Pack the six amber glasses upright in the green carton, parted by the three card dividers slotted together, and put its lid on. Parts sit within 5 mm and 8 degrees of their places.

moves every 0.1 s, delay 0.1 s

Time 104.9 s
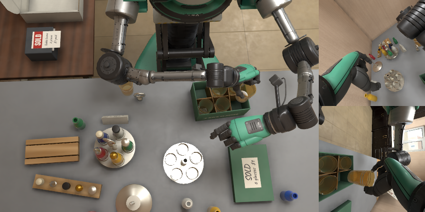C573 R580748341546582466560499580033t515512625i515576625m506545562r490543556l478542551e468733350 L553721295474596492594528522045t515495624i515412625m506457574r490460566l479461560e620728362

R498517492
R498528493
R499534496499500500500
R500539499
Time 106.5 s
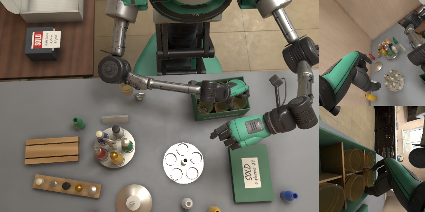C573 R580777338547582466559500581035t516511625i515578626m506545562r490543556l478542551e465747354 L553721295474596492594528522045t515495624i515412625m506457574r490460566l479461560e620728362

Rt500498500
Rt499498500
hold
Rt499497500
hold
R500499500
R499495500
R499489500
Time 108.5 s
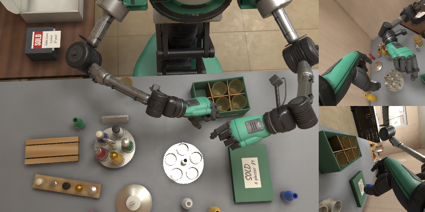C573 R540750309546579460584476548036t515512625i515581626m506543574r490541565l478539559e437740364 L553721295474596492594528522045t515495624i515412625m506457574r490460566l479461560e620728362

R455483466506513494500r500499501
R455483466505513494500 L499500501
R455484466505514494500 L493501506502497501500
R455484466505514495500 L484503512505494501500
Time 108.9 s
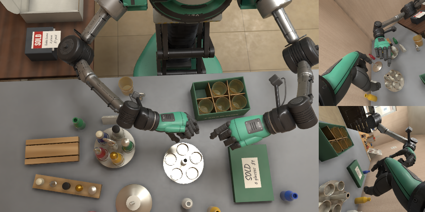C573 R522743294545579458589465530036t515512625i515581626m506543574r490540566l478539559e432738367 L552722295473596492593528524045t515495624i515412625m506457574r490460566l479461560e620729363

R456485467505513495500e493492503 L474505520508491502500
R460485469504512495500e495491501 L465505526510489502500
R469489476503510496500 L459504531512487503500
R479491484502507497500 L457503533512486503500
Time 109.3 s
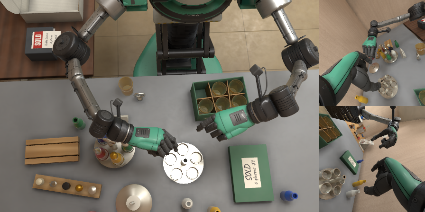C573 R506737282543579456590457512036t515512625i515581626m506543574r490540566l478539559e430735368 L539724305471596500587526541045t515495624i515412625m506457574r490460566l479461560e620732363

R489496493 L456504534513486503500
R497498498 L456505534513486503500
L456506534513486503500e490500496
L457508534512486504500
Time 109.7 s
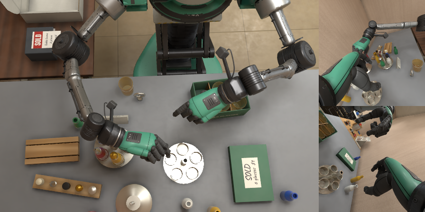C573 R503736279543578455589456509036t515512625i515581626m506543574r490540566l478539559e430735368 L520726319466593511576520562045t515495624i515412625m506457574r490460566l479461560e617734362

L457509534512485504500
L457512534513485503500
L458515533513486503500
L459519532513486503500
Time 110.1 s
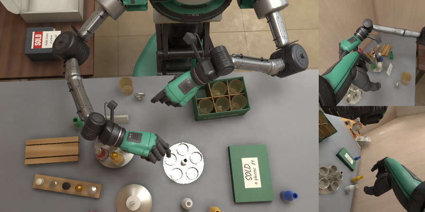C573 R504736280543578455589456509036t515512625i515581626m506543574r490540566l478539559e430735368 L503731333459589519561512578045t515495624i515412625m506457574r490460566l479461560e609735359

L460523531512486503500
R500499500 L461525530511487503500
L463530529508491502500
L465535527505495501500
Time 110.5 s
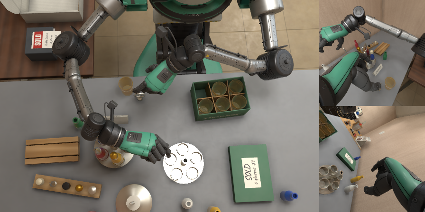C573 R504736279543578455589456509036t515512625i515581626m506543574r490540566l478539559e430735368 L486741345452584524546501589045t515495624i515412625m506457574r490460566l479461560e598740358

L469540524
L473543521e483517505
L478545517e488517506
L483543514
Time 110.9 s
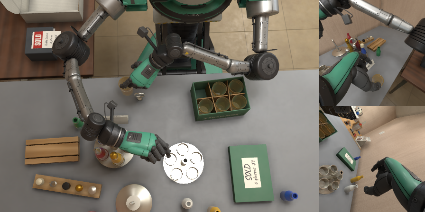C573 R504736279543578455589456509036t515512625i515581626m506543574r490540566l478539559e430735368 L475758354451584525545500589045t515495624i515412625m506457574r490460566l479461560e590747360

L489534509
L493523506
L497512503
L499504501
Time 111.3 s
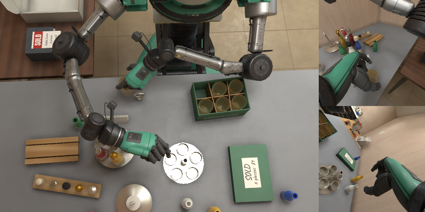C573 R504736279543578455589456509036t515512625i515581626m506543574r490540566l478539559e430735368 L471769357451584525545500589045t515495624i515412625m506457574r490460566l479461560e588752362

hold
hold
L503505497
L505511494t500499500
L506516493i500501500
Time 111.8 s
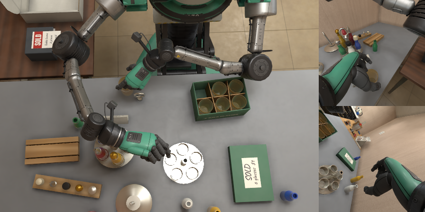C573 R503736279543578455589456509036t515512625i515581626m506543574r490540566l478539559e430735368 L472771356451584524545500589045t515495624i515412625m506457574r490460566l479461560e590753363

L505516495
L504516497
L501513499
L500508500
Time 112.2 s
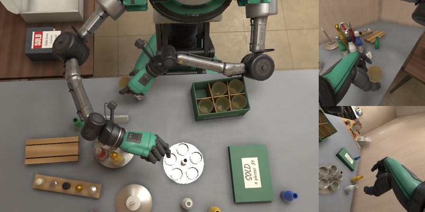C573 R504736279543578455589456509036t515512625i515581626m506543574r490540566l478539559e430735368 L474777354451584525545500589044t515494624i515413625m506457574r490460566l479461560e592756364

hold
hold
Lt500497500i500502500
Lt500495500i500505500
Lt500495500
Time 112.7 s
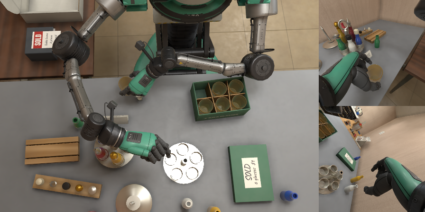C573 R504736279543578455589456509036t515512625i515581626m506543574r490540566l478539559e430735368 L473778354451584525545500589041t515492624i515415625m506457574r490460566l479461560e592756364

Lt500495500i500505500
Lt500496500i500505500
Li500505500
Lt500501500i500505500
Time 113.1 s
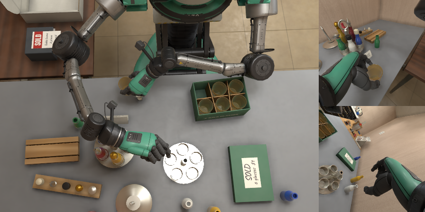C573 R504736279543578455589456509036t515512625i515581626m506543574r490540566l478539559e430735368 L473778354451584525545500589034t515488624i515420626m506457574r490460566l479461560e592756364

Lt500498500i500502500
Lt500493500i500506500m500500498r500500499l500500499
Lt501487499i501509499m500500497r500500497l500500497
Li501510499m500500497l501500497
Lt500487498i501512498m500500497r500500497
Li501513498m500500497r500500497l501499497
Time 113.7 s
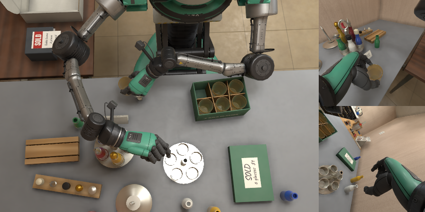C573 R504736279543578455589456509036t515512625i515581626m506543574r490540566l478539559e430735368 L473778354451584525545500589032t515486624i515422626m506457570r490460563l479461557e592756364

Lm500500497
Lt501487499m500500497r500500497
L500497500m500500497r500500497l500500498
L500489500e499492496
L500477498m500500497r500499497l500500498
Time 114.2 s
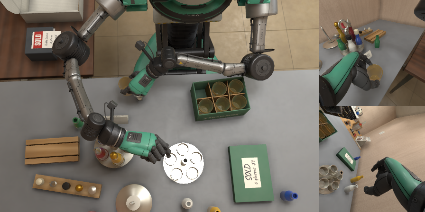C573 R504736279543578455589456509036t515512625i515581626m506543574r490540566l478539559e430735368 L473777354451584525545500589032t515487624i515422625m506457566r491460559l479460553e592755364

L501462493
L503452488
L507446484m500499498r499499499l500499499
L513445482e503471489
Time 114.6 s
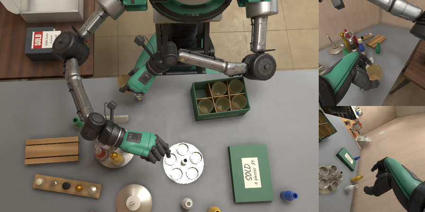C573 R503736279543578455589456509036t515512625i515581626m506543574r490540566l478539559e430735368 L475760349451584524545500589032t515487624i515422625m506456564r491459557l479460552e591747360

L524450481500502500500
L535458480500503500500r500498499l500499499
L546472482500503500500
L553483485500504500500
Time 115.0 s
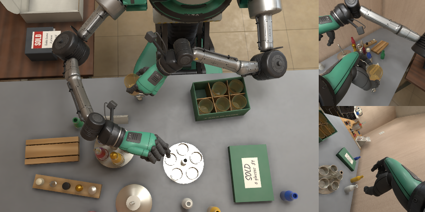C573 R503736279543578455589456509036t515512625i515581626m506543574r490540566l478539559e430735368 L488743342452584526547500588033t515486624i515422625m506455563r490457556l478458551e600739358

L558495489500504500500
L559503493500504500500
L559510497500504500500e553509525
L559513500500504500500e552507530
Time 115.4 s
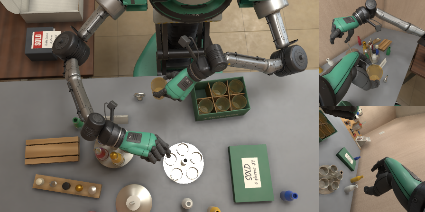C573 R504736279543578455589456509036t515512625i515581626m506543574r490540566l478539559e430735368 L511743339453584528552501585033t515486624i515422625m506455563r490457556l478458551e620742366

L558515504500504500500e550507536
L557514507500504500500e547504540
L555512512500504499500
L551509515501504499500
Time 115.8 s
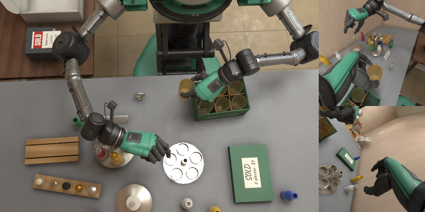C573 R504736279543578455589456509036t515512625i515581626m506543574r490540566l478539559e430735368 L535748342454584530556501583033t515486624i515422625m506455563r490457556l478458551e640744382

L539505514501503500500
L525503511501502500500
L512501506
L504500502500501500500
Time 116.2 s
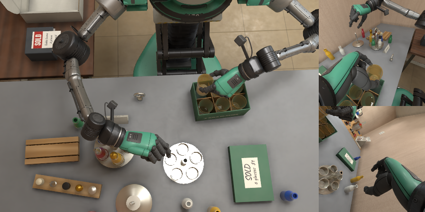C573 R504736280543578455589456509036t515512625i515581626m506543574r490540566l478539559e430735368 L546749347455584532559500581033t515486624i515422625m506455563r490457556l478458551e648742393

hold
hold
L502509502
L503519504501500499500
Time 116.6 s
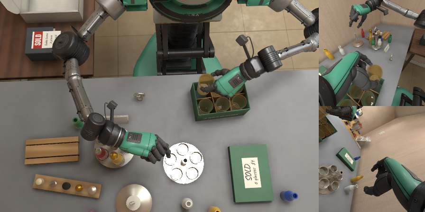C573 R504736279543578455589456509036t515512625i515581626m506543574r490540566l478539559e430735368 L547750347455584532559501581033t515486624i515422625m506455563r490457556l478458551e649742394

L502526504
L501527503
L501527501
L501526500
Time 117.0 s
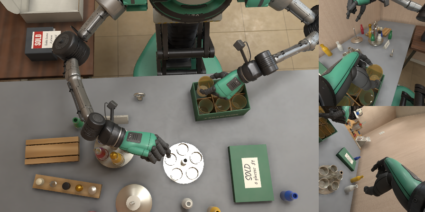C573 R504736279543578455589456509036t515512625i515581626m506543574r490540566l478539559e430735368 L547761348456583533559499580033t515486624i515422625m506455563r490457556l478458551e650745399

L501525500
L500523500
L500521500
L500519500
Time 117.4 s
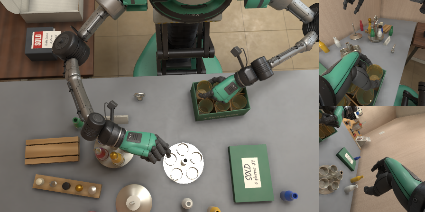C573 R504736279543578455589456509036t515512625i515581626m506543574r490540566l478539559e430735368 L547771348456583533559499580033t515486624i515422625m506455563r490457556l478458551e650747401

L501515500
L501512500
L500509500
L499507500t501490499i501509499
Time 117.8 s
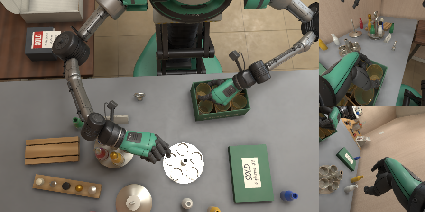C573 R504736280543578455589456509036t515512625i515581626m506543574r490540566l478539559e430735368 L547776348456583533559500581032t517486624i515422625m506455563r490457556l478458551e650749403

L500507501t498497500i500503500
Lt496501500i500499500
Lt496502500i500499500
Lt496503500i500499500
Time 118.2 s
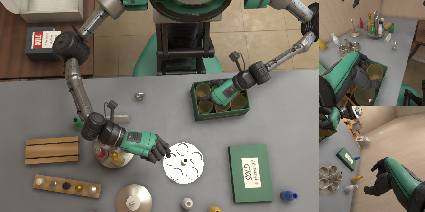C573 R504736280543578455589456509036t515512625i515581626m506543574r490540566l478539559e430735368 L548776348456583533559499580033t519486624i515420626m506455563r490457556l478458551e650749402

Lt496504500i500499500
Lt495504500
Lt494505500i499498500
hold
Lt493506500
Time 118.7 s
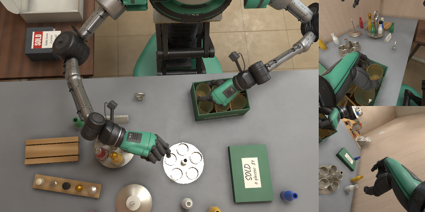C573 R504736280543578455589456509036t515512625i515581626m506543574r490540566l478539559e430735368 L548776348456583533559499580034t519487624i515420626m506455563r490457556l478458551e650749402

Lt492506500
L499505502
L500501502t491507500i499497500
L500496501t491507500
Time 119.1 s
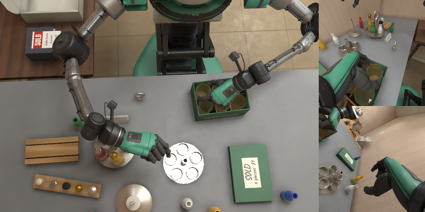C573 R504736280543578455589456509036t515512625i515581626m506543574r490540566l478539559e430735368 L547776348456583534559499580035t517487624i514420626m506455563r490457556l478458551e650749402

L501487501499499500500t492507500e504492499
L502478501500497500500t499501500i501500500m500501502r500501502l500501501
L506470502501491499500t504496500i501501500m500501506r500502504l500501503
L509466503503486499500t506501500i501494500m500502507l500502506
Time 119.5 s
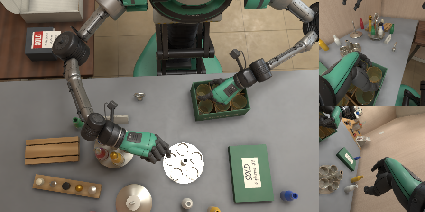C573 R504736279543578455589456509036t515512625i515581626m506543574r490540566l478539559e430735368 L548770348456584532557498582041t510493624i514417626m506456564r490458557l478459551e652745402

L511464502504483498500t504508500i500489500m500501507r500501506
L513464501505482498500t502514500i500484500m500500506r500501505l500501502
L514463498504482497500t501517499i501483498m500499504r500501504l501500502
L516465495505482497500t501513499i501488498r500500502
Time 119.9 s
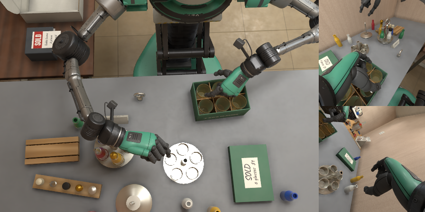C573 R504736280543578455589456509036t515512625i515581626m506543574r490540566l478539559e430735368 L553756348451583525535492593057t515502624i515403626m506457573r490460563l478461556e655737403

L518467492505482498500t500507499r500500502
L520470488505482498500l500500502
L521474484504482497500
R501501500501501500500 L522478480505482497500
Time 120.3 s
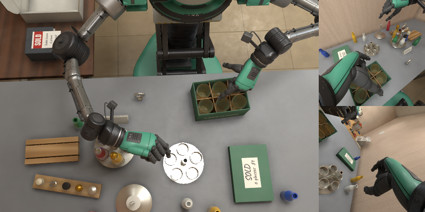C573 R504736280543578455589456509036t515512625i515581626m506543574r490540566l478539559e430735368 L560743344449584517510485598071t515512623i515394624m506457574r490460565l479461558e655732401

R509504499502503499500 L523484477505482497500
R519509497503507497500 L523489474505481497500
R533515495504511495500 L523494472504481497500
R543520493505514494500 L522498471504482497500
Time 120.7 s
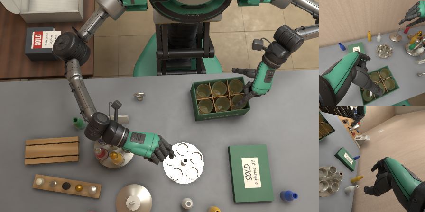C573 R509739279542579455589454502036t515512625i515581626m506543574r490540566l478539559e431737367 L570737334448585509483479596071t515512623i516394624m506457574r490460566l478461559e653731396

R550523492506516493500e512505492 L522503470504482497500
R553524491507517492500e515502489 L521506469504481497500
R553524491506518492500 L519509469504481497500
R553525492506517492500 L518512470505481497500
